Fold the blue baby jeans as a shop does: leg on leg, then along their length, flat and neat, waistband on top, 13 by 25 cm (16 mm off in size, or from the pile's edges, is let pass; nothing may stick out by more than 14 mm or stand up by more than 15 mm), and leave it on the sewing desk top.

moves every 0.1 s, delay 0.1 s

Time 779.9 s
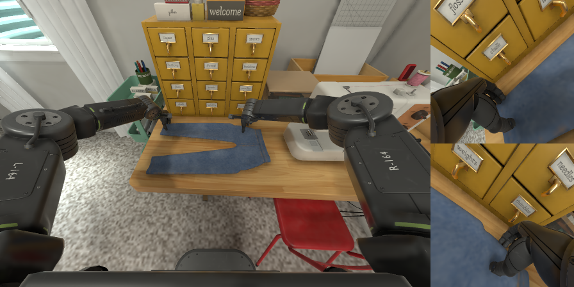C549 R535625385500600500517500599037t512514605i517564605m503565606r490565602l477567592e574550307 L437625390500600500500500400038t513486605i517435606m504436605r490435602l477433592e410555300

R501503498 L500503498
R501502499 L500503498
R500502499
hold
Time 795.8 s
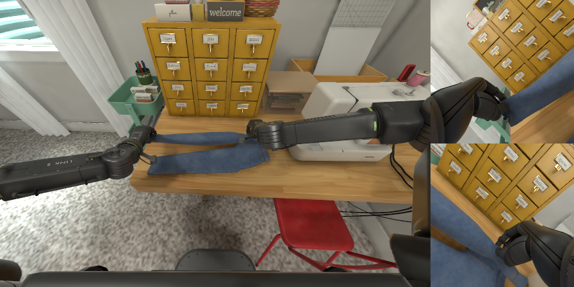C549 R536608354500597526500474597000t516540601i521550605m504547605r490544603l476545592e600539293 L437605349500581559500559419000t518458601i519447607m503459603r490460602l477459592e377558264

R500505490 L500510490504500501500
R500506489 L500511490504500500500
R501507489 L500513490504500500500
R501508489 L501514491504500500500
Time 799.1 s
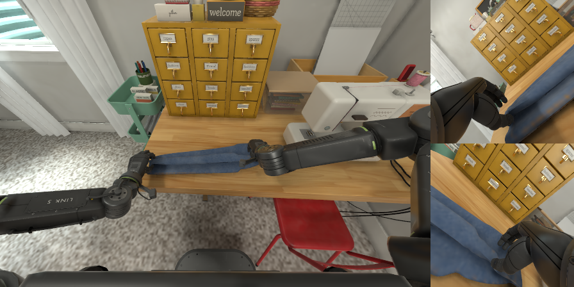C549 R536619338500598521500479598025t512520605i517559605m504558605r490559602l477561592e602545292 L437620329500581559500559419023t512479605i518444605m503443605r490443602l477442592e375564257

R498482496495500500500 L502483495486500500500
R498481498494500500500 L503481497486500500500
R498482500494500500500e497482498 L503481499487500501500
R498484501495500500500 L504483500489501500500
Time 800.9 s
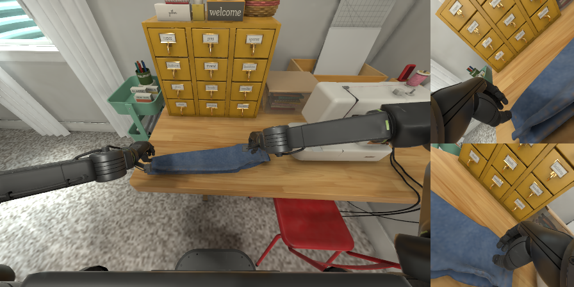C549 R537614341500600505496495600012t513528604i517552605m504554605r490552602l477553592e602538291 L437615331500598520500520402010t513472604i518448605m503450605r490449602l477448592e375557258

R505514504497497500500t500506498i500497499m500499500e501510501 L499511504489500500500t500499500i500501500m500501500
R504514503498497500500t500501500i500499500m500499500e502513501 L500512501491500500500t500495498i500503499m500502499
R503513502t500503499i500498500e502514501 L500513500493500500500t501493497i500504499m500502499
R502513501499498500500t500506498i500496499m500498499e502515501 L500513500494500501500t500503501i500500501m500499500
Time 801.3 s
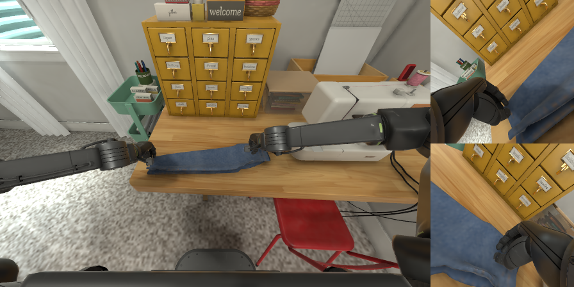C549 R538619342500600501492499600006t513531604i517549605m504551605r490550602l477552592e603541291 L436619332500600507500507400003t513467603i518451604m503451605r490450602l477448592e377555263

R502512501t500498500i500501500m500499500 L500512500495500501500
R502510500499498500500t500497501 L500509500495500500500
R501506499500499500500 L500506499
hold
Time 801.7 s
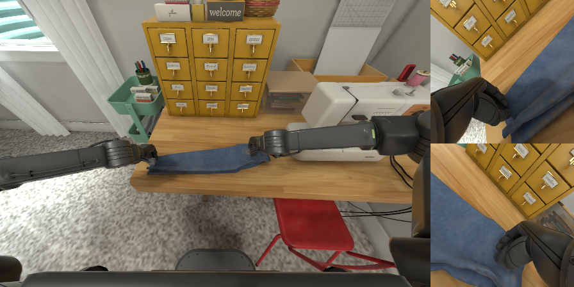C549 R539623343500600499490501599006t513530604i517549605m504550605r490550602l477552592e604546291 L436623332500600500500500400007t513470604i518450606m503450605r490450602l477448592e378555266

hold
R500500499
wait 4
R501501499 L500501499
hold
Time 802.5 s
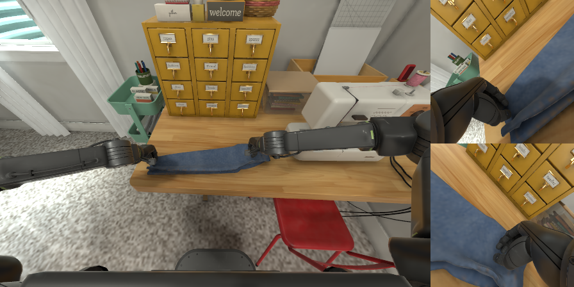C549 R539624343500600500490500599008t513529604i517550605m504550605r490550602l477552592e604546291 L436624332500600500500500400008t513470604i518450606m503450605r490450602l477448592e378556266

R501502499 L500502499
R500502500 L501502499
R500503500 L501502499
R500503499 L500502499
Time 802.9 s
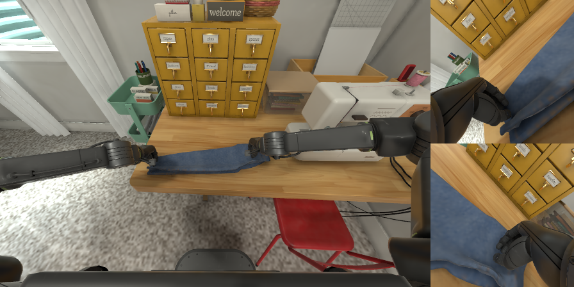C549 R539625343500600500490500599008t513529604i517550605m504550605r490550602l477552592e604547291 L436625332500600500500500400008t513470604i518450606m503450605r490450602l477448592e378556266

R500502499 L500502499
R500502498t500497500i500502500m500502500r500502500l500502500 L500502499t500503500i500498499m500498500r500498500l500498500
R500502497 L500502498
R501503496t500495500i500505500m500504500r500504500l500505500 L500502497t500504500i500496500m500497500r500496500l500497500
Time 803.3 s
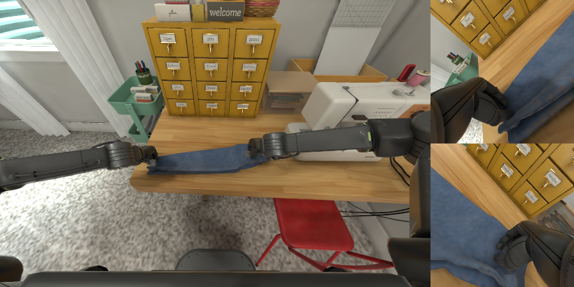C549 R539626343500600500490500599008t513529604i517550605m504550605r490551602l477552592e603547291 L436626332500600500500500400008t513471604i518450605m503450605r490450602l477448592e378556266

R501503496t500495500m500504500 L500502496t500504501m500497501
R501502496t500493500i500506500m500506500r500505500l500505500 Lt500506501i500495501m500495501r500496500l500496500
R501502495t500492501i500506501m499506501 L500501496t500506501m500495501
R501502495t500490501i500508500m499508501r500505500l500505500 L500502496t500508500i500494500m500493500r500496500l500496500
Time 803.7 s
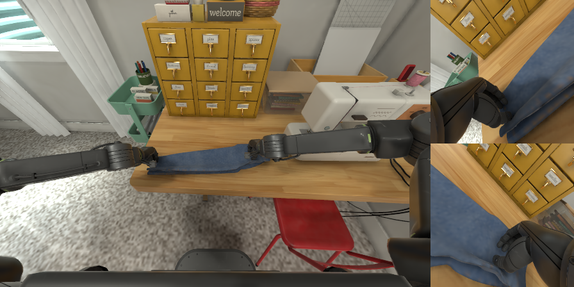C549 R539626342500600500490500599016t513526604i517554605m504554604r489555602l477557592e604548291 L436626332500600500500500400015t513474605i518447605m503447605r490446602l477444592e378556266

R501502496t500490501i500507500m499507501l500503500 L500502496t500508500i500494500
R501502496t500489501i501509500m500508501r500504500l500504500 L501502497t500509500i500493500m500493501r500496500l500496500
R501502496t500490501m500507501r500503500 L501501497t500508500i500494500m500494501
R500502496t500488500i501509500m500509500r500504500l500504500 L500502497t500509500i500492500m501492501r500496500l500496500
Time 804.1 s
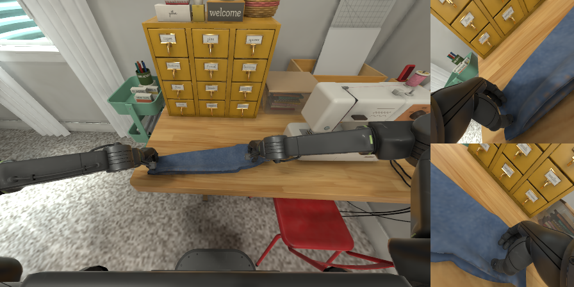C549 R539626341500600500490500599028t513519604i517561605m503560605r489560602l477562592e604548291 L436626331500600500500500400025t513479604i518442605m503442604r489441602l477440592e378557266

R500502497 L500502496t500508500
R501502497t500490499i500507500m500509500r500504500l500504500 Lt500509500i500492500m501491501r500496500l500496500
R501502497m500507501 L500502497m500492501r500498500
R501502497t501492500i500507501m500507501r500504500l500504500 L500502497t500508500i499492501m500491501r500497500l500496500
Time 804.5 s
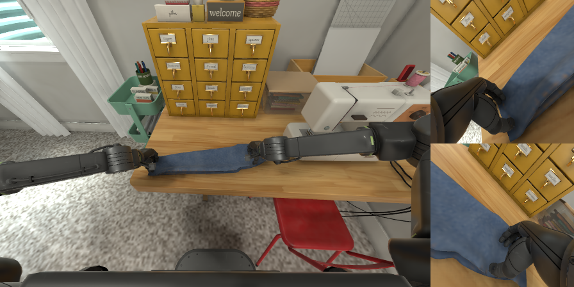C549 R539627340500600500490500599044t512511604i518567605m503567604r489564602l476566592e605548291 L436626330500600500500500400037t513486604i518436605m504437605r489437602l477436592e378557265

R500502497t501498501i500502501m500504501r500501500l500501500 L500501497
R500502497t501509500i499495500m500499500r500497500l500497500 L500502497t500501500i500497500m499496500r500499500l501500500
Rt501520499i499490499m500495500 Lt500490500i500504500m499502500r500503500l500504500
Rt501529495i499484498m500492499 L500502499t501481498i500510499m500506500
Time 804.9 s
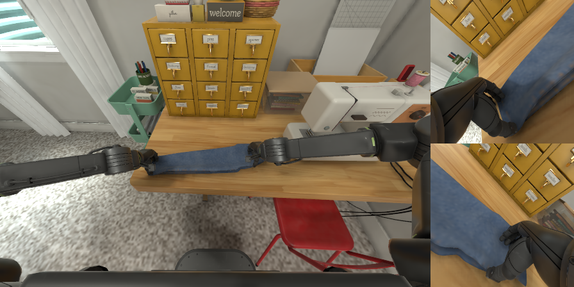C549 R539627339500600501490499599052t513506604i518571605m503571605r489566602l476568592e605549291 L436626329500600500500500400050t512493604i517430605m504431605r489435602l477432592e377557265

Rt501524494i500485498m501492499r500498500l500498500 Lt502473495i500515498m500509499r500503500l500503500
Rt500511498i500489499m500493500r500495500l500495500 Lr500502500
Rt500499501m500494501r500493500l500493500 Lt501491498i500508499m500506500r500504500l500504500
Rt499494503i500498501r500493500l501493500 Lt500501501i500503500m500504501r500506500l500506500
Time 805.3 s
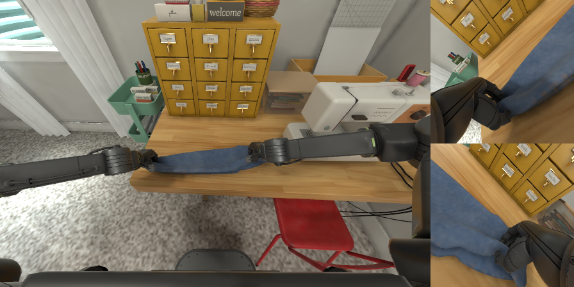C549 R539627339500600500490500599013t514533600i517557604m504562604r490562602l476564592e605549290 L436627329500600500500500400016t514469601i517442604m504439604r489438602l477437592e377557264

Rt499494502r500494500l501494500 Lt499506503i500501501r500506500l500506500
Rt499495502r500496500 Lt499506503r500505500l500504500
Rm500498500r500497500l500497500 Lt499505502l500503500
R501502499t500497501 Lr500503500l500503500
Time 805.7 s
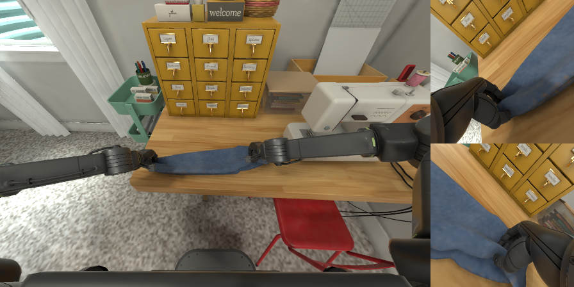C549 R539627339500600500490500599018t513527603i517556605m503559605r489554602l477556592e605549290 L436626329500600500500500400017t513472603i517443605m504441604r489445602l477443592e377557264

Rr500498500l500498500 Lt500502500m500502500
Rt500498500 Lt500502500
hold
R501501499t500498500 L500501499t500502501i500499501m500501501
R501500499499500500500 L500500499
R501498499t500498501i500501501m500501501r500501500l500501500 L500499499t500503500i500498500m500500501r500499500l500499500
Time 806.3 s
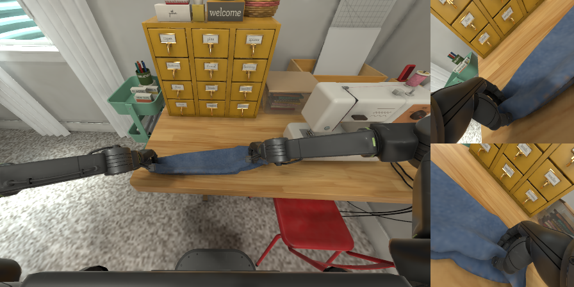C549 R539626339500600500490500599021t513523604i518555605m503557604r489552602l477553592e605548290 L436626329500600500500500400021t513476604i517443605m504442605r489448602l477446592e377557264

R501497499t500494501i500507501m500505501r500508500l499508501 L500498499t500506500i500495500m500496500r500493501l500493501
R501496499r500510500l500508500 L500496499r500491500l500492500
R500495499t500489500i500512500m500510500r500515500l500512500 L500494499t500510500i500491500m500491500r500487500l500489500
R500491499t500489500i500514499m500511500l500513499 L501491499501500500500t500510500i500490500m500489500l500488499
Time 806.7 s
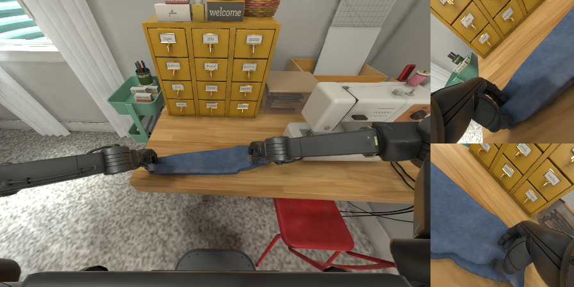C549 R540625338500600499490501599031t513518605i518561606m503562605r489560602l477560593e605548290 L436625328500600500500500400030t513482604i517439605m504439605r489441602l476439592e377557264

R500487499500501500500i500509500r500510500l500510499 L501487499503500500500m500492500r500491500
R500482500500503500500i500504500 L501482499504500500500i500496500m500497500
R500476500500504500500l500503500 L500477500505500500500i500499500
R500471501500506500500 L500474500506500500500
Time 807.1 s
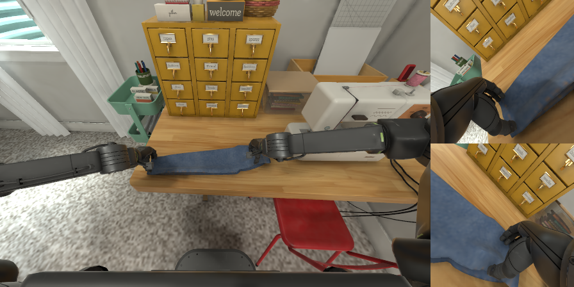C549 R540621338500600499492501600051t513508605i518572606m503572605r489571603l477572592e606546289 L436621328500600503500503400048t513490604i517430605m504430605r489430602l476429592e376556262

R500469501500507500500 L500473501506500500500
R500475501500506500500 L500478500505500500500
R500485501500504500500 L500487500
hold
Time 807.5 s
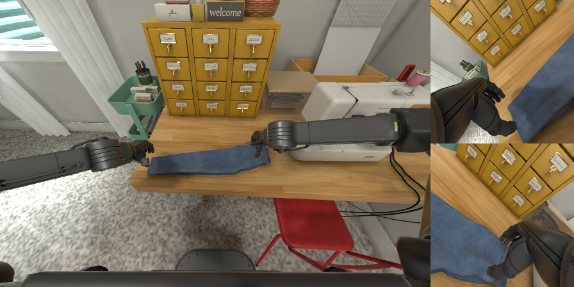C549 R540611339500600500499500600052t513507605i518572606m503572605r489572603l477573592e606541288 L436612329500600510500510400048t513491604i517430605m504430605r489430602l476428591e375554259

hold
hold
hold
R502494499t500499500r500501500l500501500 L507498500500503500500t500497500i500501500m500501500r500502500l501502500
R503488499 L513496501499506501500t500492500i500504500m500502500
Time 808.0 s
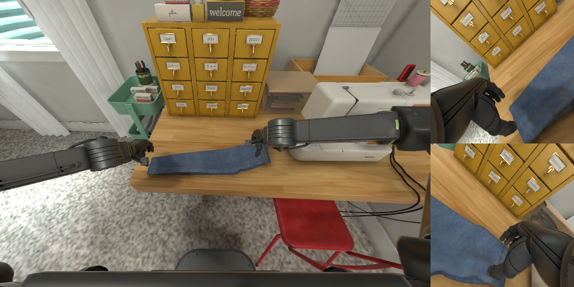C549 R539610339500600499500501600052t513507605i518572606m503572605r489572603l477573592e606540288 L436611329500599510500510401048t513491604i517430605m504430605r489430602l476428591e375554259

R505483499 L519495503499509501500t500497500i500501500m500501500
R506480500 L521494503499510501500t500501500i500501500m500501500
R507477500 L523494503499512500500
R507475500e506488490 L525493503499512500500e507493518
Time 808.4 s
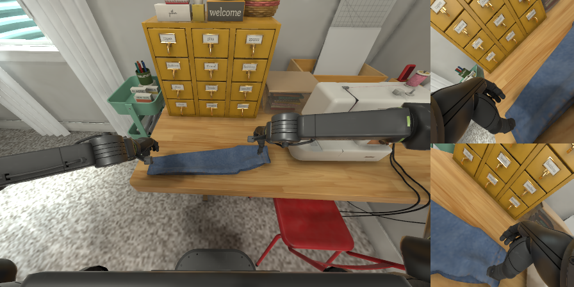C549 R541605339500600499500501600053t513507605i518572606m503572605r489572603l476574592e607538286 L442610330500600509491509401042t513487604i517432605m504432605r489432602l477430591e377554263

R508473499e505486489 L527493504499513500500
R510471499 L529493504499514500500
R511470499 L531493504499516500500
R512469500 L533493505499516500500
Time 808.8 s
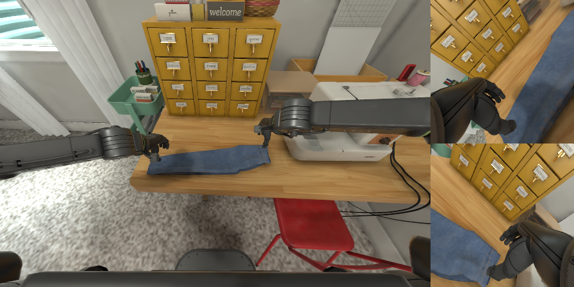C549 R544596339500600500500500600053t513506605i518572606m503572605r489572603l476574592e610533282 L451608332501600507475507403044t513489604i517432605m504432605r489432602l477430591e380551270

R513469500 L535494505499517500500
R513469499 L536495505499517500500
R514469498 L537495505498518500500e520491526
R514469498 L537496505498518501500e523491527
